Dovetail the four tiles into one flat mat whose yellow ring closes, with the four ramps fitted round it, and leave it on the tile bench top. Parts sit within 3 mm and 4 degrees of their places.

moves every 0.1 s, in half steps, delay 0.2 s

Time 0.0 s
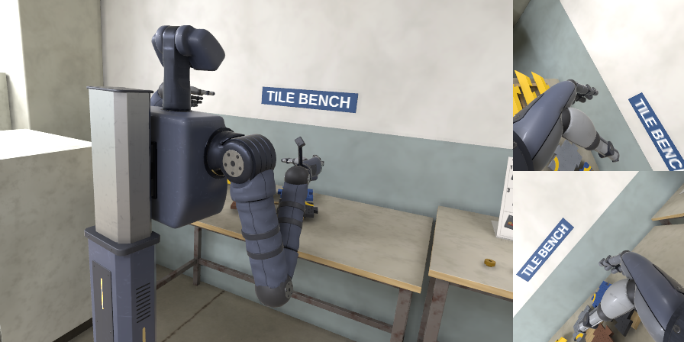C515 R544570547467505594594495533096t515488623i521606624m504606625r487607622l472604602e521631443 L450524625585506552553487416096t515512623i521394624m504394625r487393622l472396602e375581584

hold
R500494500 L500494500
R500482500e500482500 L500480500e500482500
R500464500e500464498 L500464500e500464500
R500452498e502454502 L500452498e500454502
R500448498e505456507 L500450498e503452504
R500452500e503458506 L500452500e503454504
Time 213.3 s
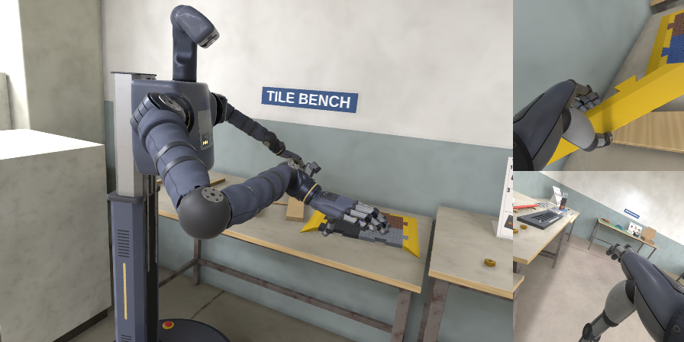C515 R567594445549587494567458438096t515464606i522630607m504630608r488631604l469625583e482566398 L560614660521598496407518467050t515486624i521421625m504420626r487420622l472424609e453534656

R500500502 B500500483
R500500502 L496498503500498498500
hold
hold
R500498500 L500498500t502478496r500503500
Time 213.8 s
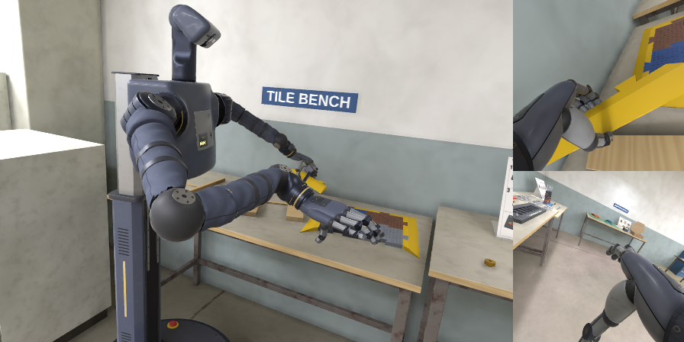C515 R562594436548587490562458434096t515464606i522630607m504630608r488631604l469625583e471567394 L569614651521598495406519473050t515486624i521421625m504420626r487420622l472424609e465534654

hold
hold
hold
L502508488500498500500
L508518471500494500500
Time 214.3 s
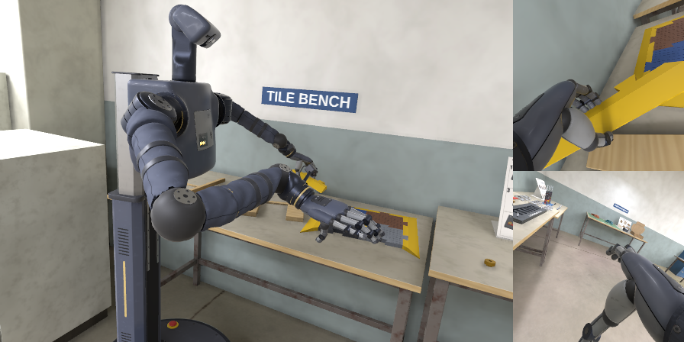C515 R562594436548587490562458434096t515464606i522630607m504630608r488631604l469625583e471567394 L569614651521598495406519473050t516486625i521421625m504421626r487420622l472424609e465535654

L516510445500488500500
L523494424500482500500
L528484407500480500500e553502500
L531482398500478500500e585478497
L532484392500476500500e604476490
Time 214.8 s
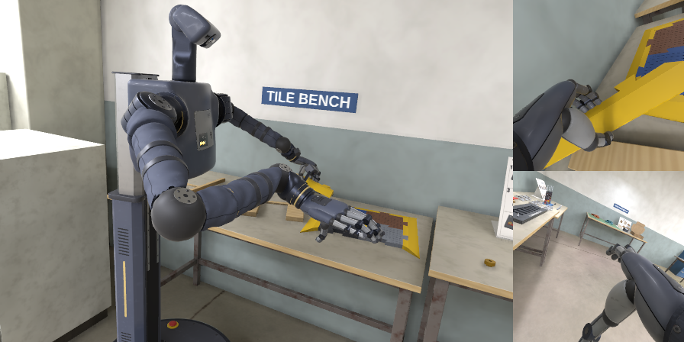C515 R562594436548587490562458434096t515464606i522630607m504630608r488631604l469625583e471567394 L572616639522598496409519463050t516486625i521421625m504421626r487420622l472424609e468540654

L532486392500476500500
L530490392500476502500
L532492394500476502500t499478495
L532492392500476500500
L532494392500476500500
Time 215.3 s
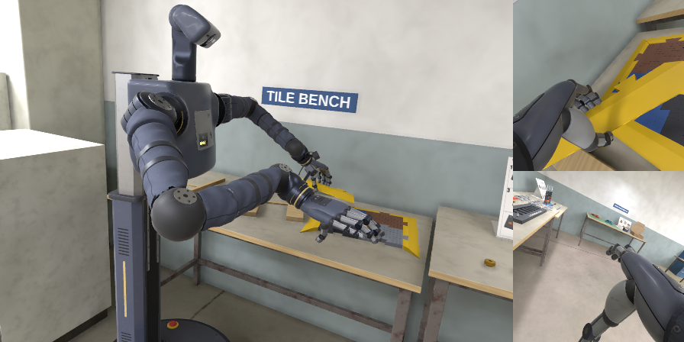C515 R562594436548587490562458434096t515464606i522630607m504630608r488631604l469625583e471567394 L580612610521598501419519444050t516486625i521421625m504421626r487420622l472424609e495536649

L532498392498476500500
L532500394498476500500e609502406
L532502394500478502500e598504400
L532504394500478502500e588508389
L532508394500476500500
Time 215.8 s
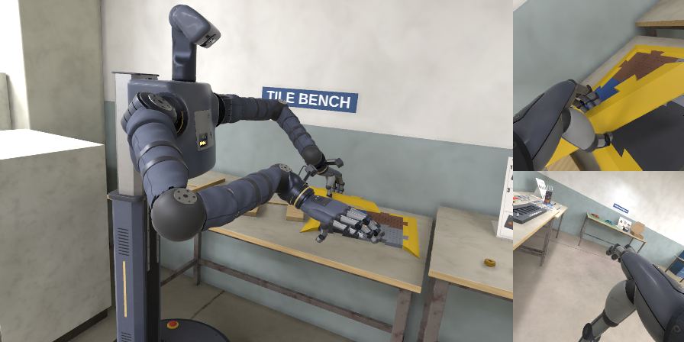C515 R562594436548587490562458434096t515464606i522630607m504630608r488631604l469625583e471567395 L589612582521598505434518427050t515486624i521421625m504421626r487420622l472424609e527535629

L532508394500476500500
L530512394500478500500
L530514394500478500500e540526377
L529520398500478500500e528530376
L526530409500480498500e515536384
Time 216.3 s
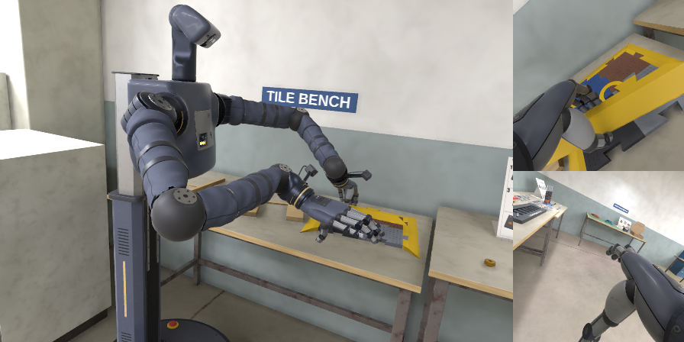C515 R562594436548587490562458434096t515464606i522630607m504630608r488631604l469625583e471567395 L597615553518598510451517415050t515486624i521421625m504421626r487420622l472424609e546541598

L515550441500488498500e502540419
L506562475500494498500t501477496e495540452
L502554498e494532477
L501536504
L500516502
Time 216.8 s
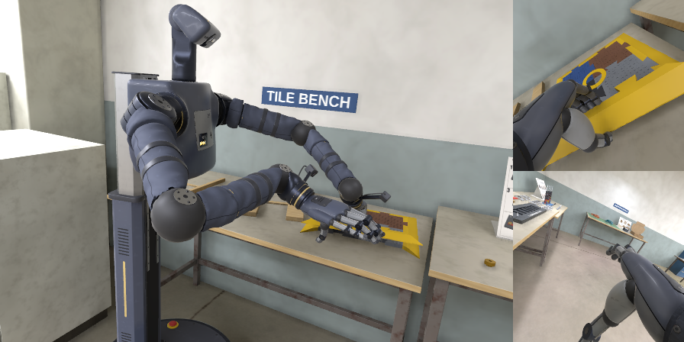C515 R562594436548587490562458434096t515464606i522630607m504630608r488631604l469625583e471567395 L601628537517598512462518409050t515486624i521421625m504421626r487420622l472424609e548551572

L500504500
hold
hold
L498504500501500504500
L496510501501500506500
L496510499
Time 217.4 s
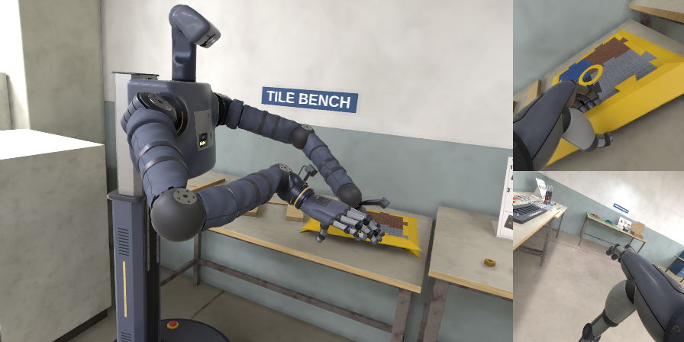C515 R562594436548587490562458434096t515464606i522630607m504630608r488631604l469625583e471567394 L602631537517598512462518409050t515486624i521421625m504421626r487420622l472424609e548554571

L498508500500500502500
L500506500
L502504500
L504502499
L504502499
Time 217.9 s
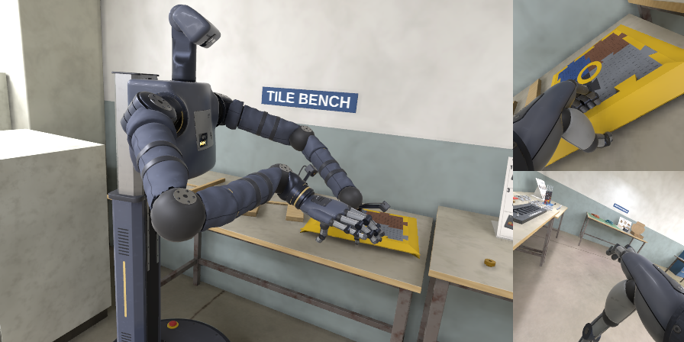C515 R562594436548587490562458434096t515464606i522630607m504630608r488631604l469625583e471567394 L601634537514598512462517409050t515486624i521421625m504421625r487420622l472424609e547555569

L500502500
hold
L498502502
L496502503
L498504502
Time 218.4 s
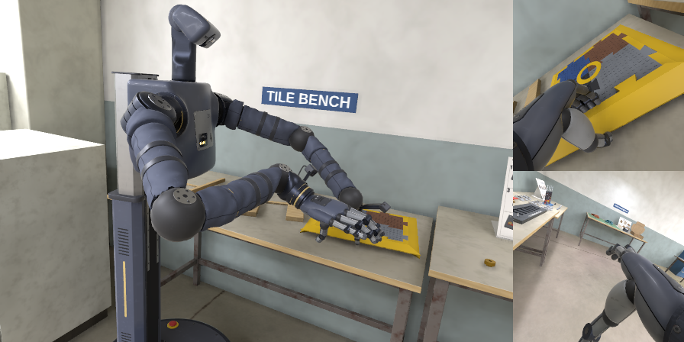C515 R562594436548587490562458434096t515464606i522630607m504630608r488631604l469625583e471567394 L601634537514598512462517409050t515486624i521421625m504421625r487420622l472424609e547556569

L500504500
L502504500
hold
hold
L500504500
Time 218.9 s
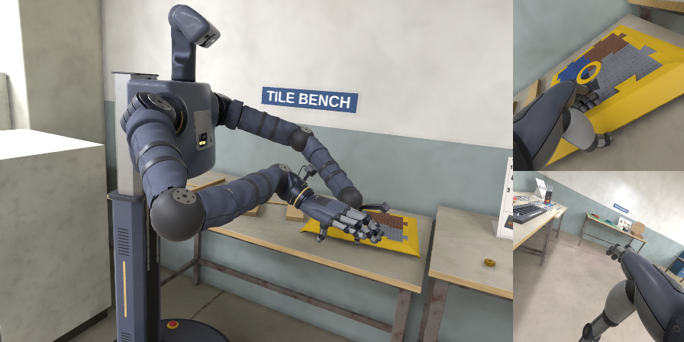C515 R562594436548587490562458434096t515464606i522630607m504630608r488631604l469625583e471567394 L601634537514598513462517409050t515486624i521421625m504421625r487420622l472424609e547556569

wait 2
L498502502498502498500
L496502503495504497500
L498502502
L500504502
hold
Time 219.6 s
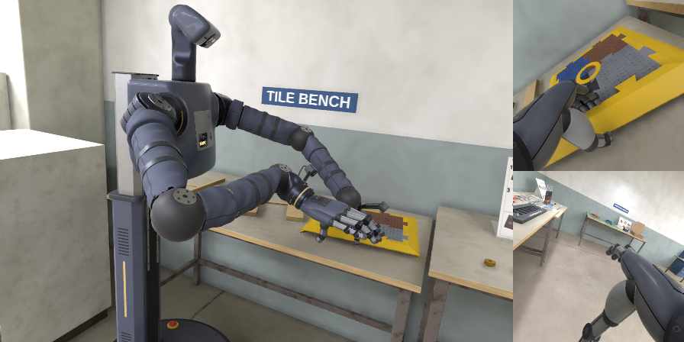C515 R562594436548587490562458434096t515464606i522630607m504630608r488631604l469625583e471567394 L601634537516598511460517410050t516486624i521421625m504421625r487421622l472424609e547555570

hold
hold
L498504502498500498500
hold
hold
L498500502
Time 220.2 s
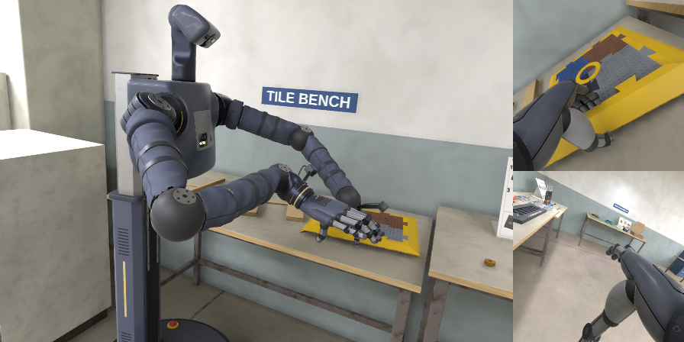C515 R562594436548587490562458434096t515464606i522630607m504630608r488631604l469625583e471567394 L601634537517598511460517410050t516486624i521421625m504421625r487421622l472424609e547555571

L498498502498502498500
hold
L499498504
hold
L501498504
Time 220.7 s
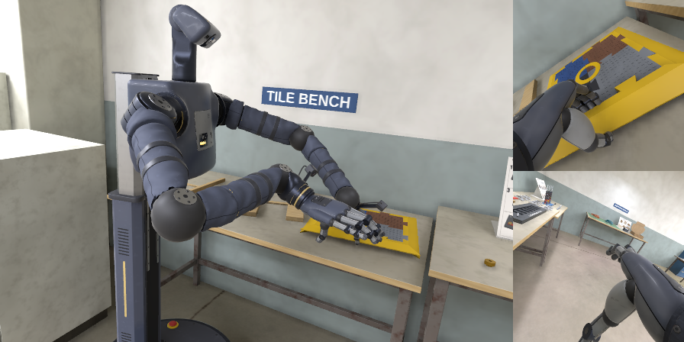C515 R562594436548587490562458434096t515464606i522630607m504630608r488631604l469625583e471567394 L601634537518598510460516410050t516486624i521421625m504421625r487421622l472424609e547555572

L501500504500502498500
L499500504
L498502502
L500502502500498500500
hold
L500504502
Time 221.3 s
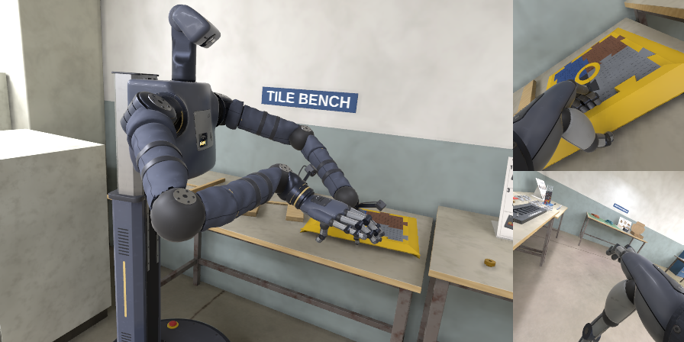C515 R562594436548587490562458434096t515464606i522630607m504630608r488631604l469625583e471567394 L601634537518598510459517410050t516487624i521421625m504422625r487421622l472424609e547555573

hold
hold
L500500500
L500498500498500498500t499477496i500511499m501506499r500503500
hold
L500500500
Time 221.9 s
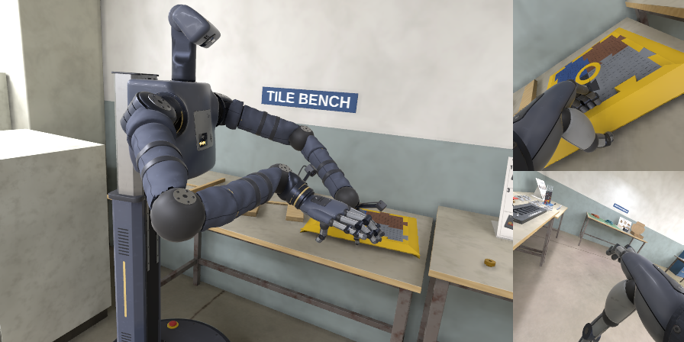C515 R562594436548587490562458434096t515464606i522630607m504630608r488631604l469625583e471567394 L601634537518598510460517410050t516486624i521421625m504421625r487421622l472424609e547555572

L500502500500500498500
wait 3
L500502500
hold
hold
L500500500
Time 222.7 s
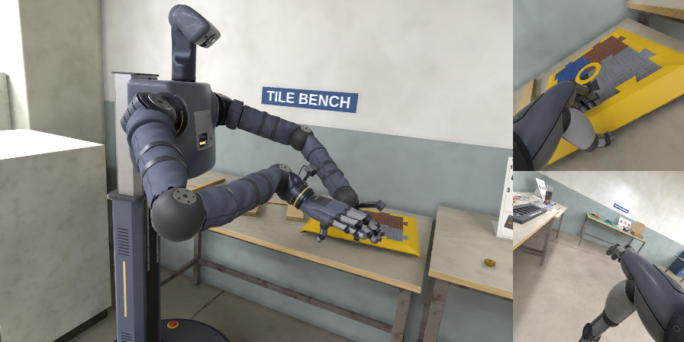C515 R562594436548587490562458434096t515464606i522630607m504630608r488631604l469625583e471567394 L601634537520598510460517410050t516486624i521421625m504421625r487421622l472424609e547555572

L500498500
hold
L502498500
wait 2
L500498500498500498500
L500500500
L500502500500502498500
hold
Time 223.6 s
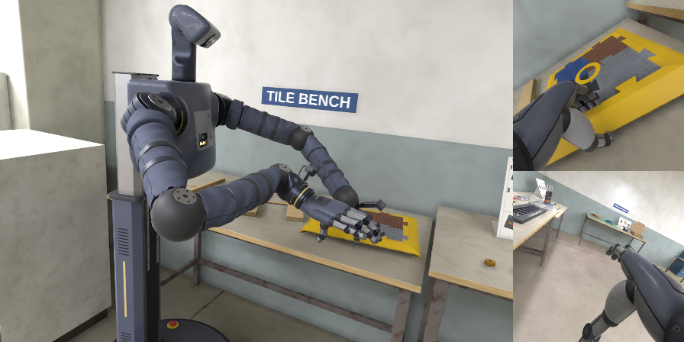C515 R562594436548587490562458434096t515464606i522630607m504630608r488631604l469625583e471567394 L601634537520598509460516410050t516486624i521421626m504421625r487421622l472424609e547555573

L500502500500500498500
hold
hold
L500504500
L500504500498500502500
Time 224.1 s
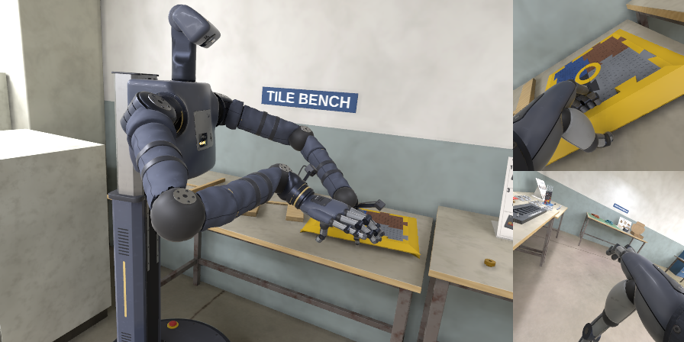C515 R562594436548587490562458434096t515464606i522630607m504630608r488631604l469625583e471567394 L601634537521597509461517410050t516486624i521421626m504421625r487421622l472424609e547556573

hold
hold
L498500500
L498498500
L500498500500500500500t498477496
L500498498
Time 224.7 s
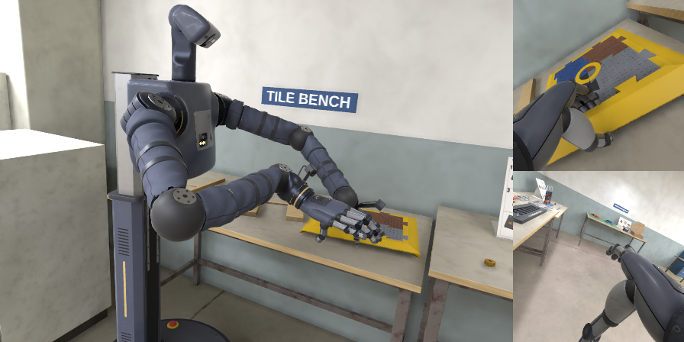C515 R562594436548587490562458434096t515464606i522630607m504630608r488631604l469625583e471567394 L601634537520598509461517410050t516486624i521421626m505421625r487421622l472424609e547556573

L498498498e502492498
hold
L500498500500500502500
hold
L500500500
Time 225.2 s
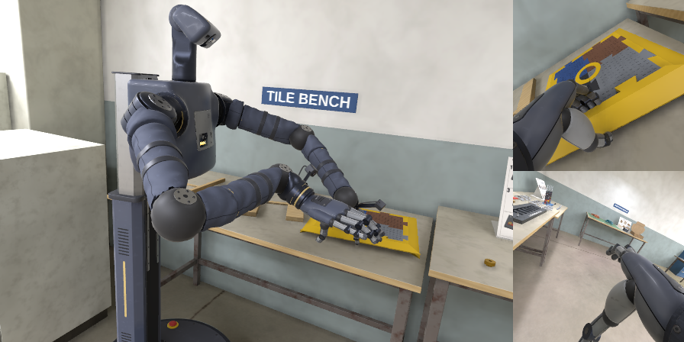C515 R562594436548587490562458434096t515464606i522630607m504630608r488631604l469625583e471567394 L601634537520598509461517410050t515486624i521421626m505421625r487421622l472424609e548555572

hold
L498502500
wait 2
L500500500
L500498500500500502500
hold
L500498502
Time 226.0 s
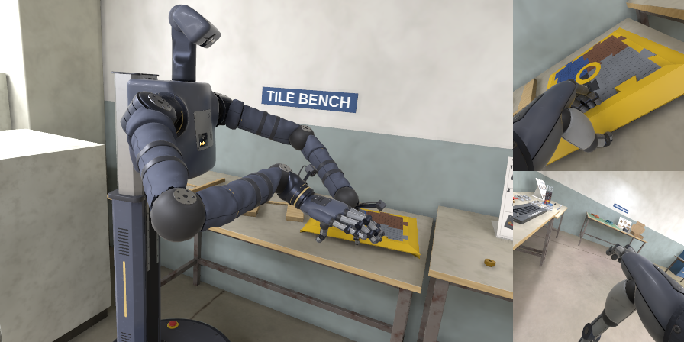C515 R562594436548587490562458434096t515464606i522630607m504630608r488631604l469625583e471567394 L601634537519598510461517410050t515486624i521421626m505421625r487421622l472424609e547555572

hold
hold
L500500502
L500502502t500477496m499506499r501504499
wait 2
L498504500t500488499i500506500m500503500r500502500
Lt499500500i500500501m501500500r499500500
Lt500501500i500498500m500498500r500498500l500498500
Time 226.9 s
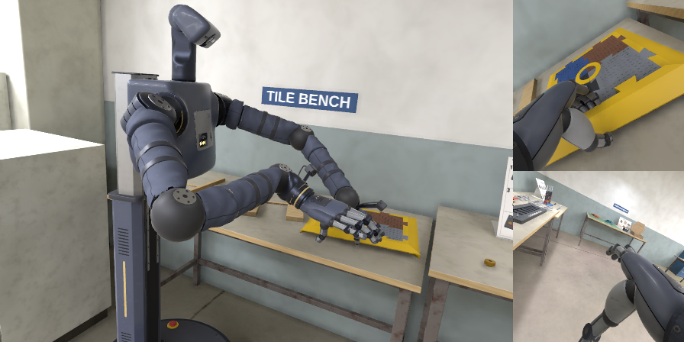C515 R562594436548587490562458434096t515464606i522630607m504630608r488631604l469625583e471567394 L601634537519598510461517410050t515486624i521421626m504421625r488421622l472424609e547555571

Lt500502500i500497500m500497500r500497500l500497500
Lt500503500i500496500m500495501r500496500l500495500
L500502502t500508500i500493500m500490501r500492500l500489500
Li500493499m499487501r500492500l501490500
Lm499487500
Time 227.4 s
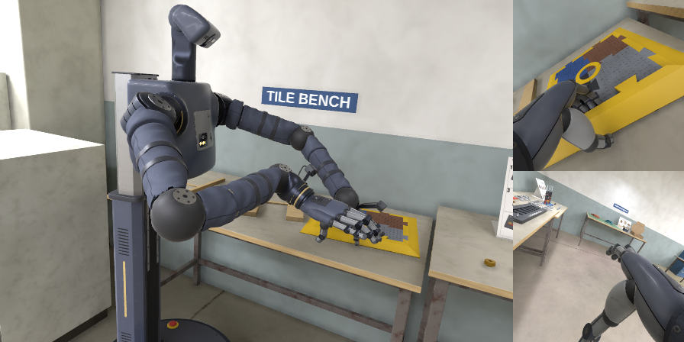C515 R562594436548587490562458434096t515464606i522630607m504630608r488631604l469625583e471567394 L601634537519598510461517410056t515490624i521417626m505420624r487417622l472420609e547555571

Lm499492500l500497499
Li500499500m500497500
Lm500503500
Lm500505500
hold
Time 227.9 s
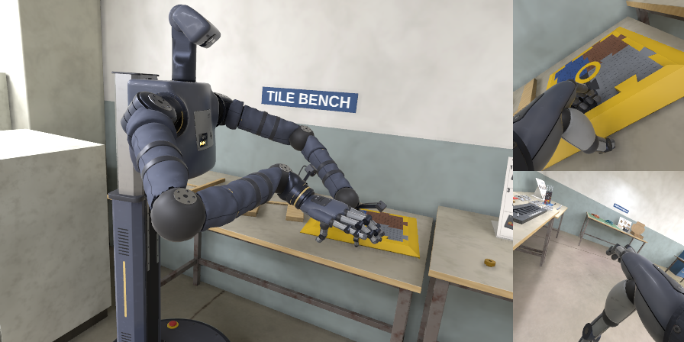C515 R562594436548587490562458434096t515464606i522630607m504630608r488631604l469625583e471567394 L601635537519598510461517410073t515496624i521411625m504405625r487410622l473411609e547555572

hold
hold
L503484493497500505500m500501500
L508470487489500510500
L515472479482500515500
L518484473479502519500
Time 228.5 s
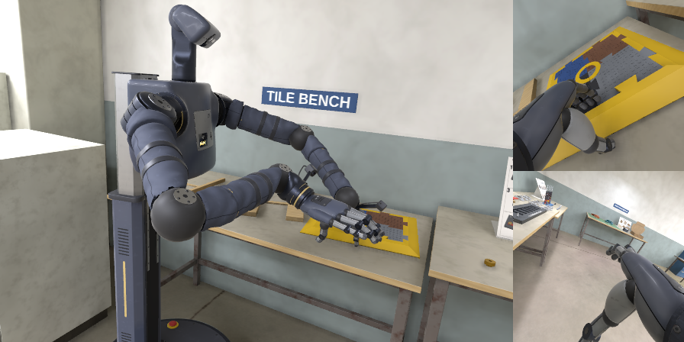C515 R562594436548587490562458434096t515464606i522630607m504630608r488631604l469625583e471567394 L601634537517598509460515409071t515496624i521410625m504410625r487410622l473412609e548555572

L518490475481502519500
L513496480484500515500
L506504489
L502508498
L500510502
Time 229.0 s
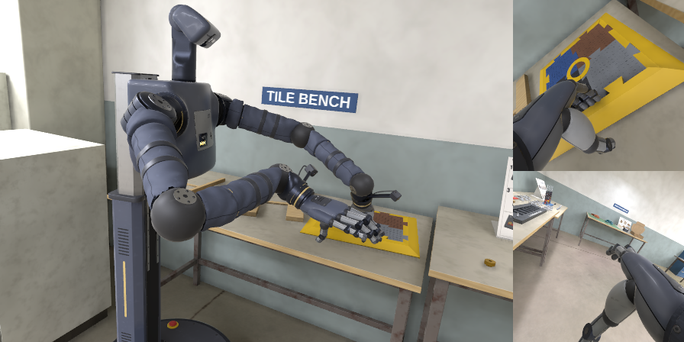C515 R562594436548587490562458434096t515464606i522630607m504630608r488631604l469625583e471567394 L605629530502600493459494409071t515496624i521411625m504410625r487410622l473412609e548552571

L500512502
L500516500
L500520500
L500516500
L498510500498500500500
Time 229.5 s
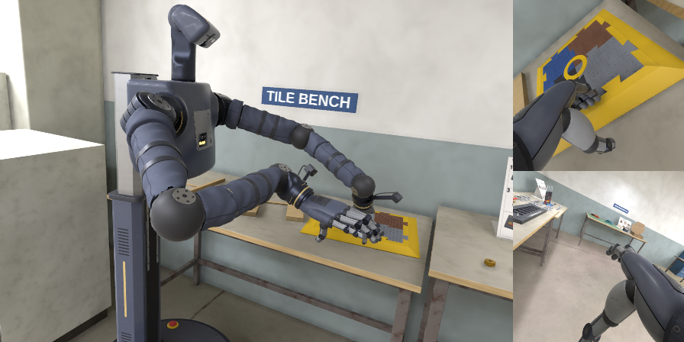C515 R562594436548587490562458434096t515464606i522630607m504630608r488631604l469625583e471567394 L605631530502600492459494409070t515496624i521411625m504411625r487410622l473412609e548554570

L498512500
hold
Lm500499502
L500510498
hold
Lm501498502e495514507
